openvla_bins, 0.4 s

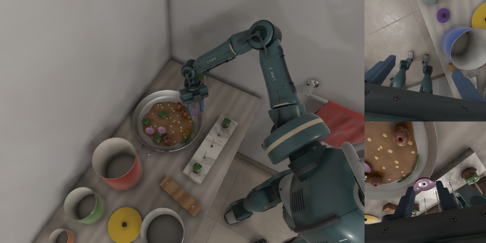R 62 -44 1107, 15 75 64, 93 -32 17, 41. L 22 422 661, 0 46 89, -42 -81 41, 110. Base. Camera 1083, 1 -46 -89

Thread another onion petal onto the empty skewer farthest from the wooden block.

154 140 112 128 104 78 94 128 128 128 128 128 128 255 128 128 128
